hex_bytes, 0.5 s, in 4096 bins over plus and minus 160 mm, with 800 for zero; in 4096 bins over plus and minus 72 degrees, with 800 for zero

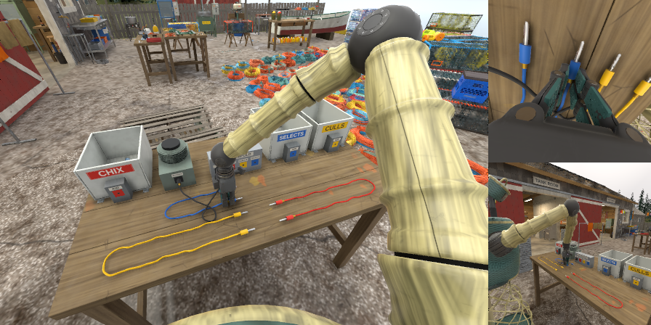R -67 638 521, 1 100 -1, 33 -1 -94, 14. Base. Head -11 40. Camera 1489, 0 64 77, 100 0 0

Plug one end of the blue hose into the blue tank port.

93E7DA25C8DE7F17C7FFF800800800800800
